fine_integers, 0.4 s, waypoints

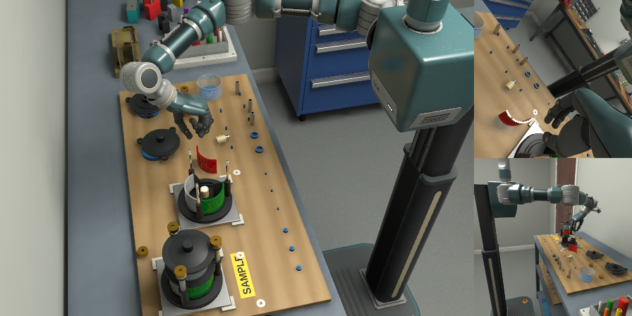R 523 -122 184, -5 17 -98, -98 -21 1, 12, tips 15 34 124, 24 60 126, 6 60 125, -10 40 66, -22 39 59. Base. Camera 627 813 1088, -15 -67 -73, -97 22 0
52330,-12173,18385,-23587,18983,2207,1161,1523,3355,12420,2418,6004,12557,600,6029,12525,-993,3982,6592,-2161,3887,5931,0,0,0

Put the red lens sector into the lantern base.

51061,-15063,11028,-25179,17244,1894,1137,1534,3332,12425,2419,5929,12562,597,5978,12523,-997,3980,6553,-2138,3883,5938,-3,3,1
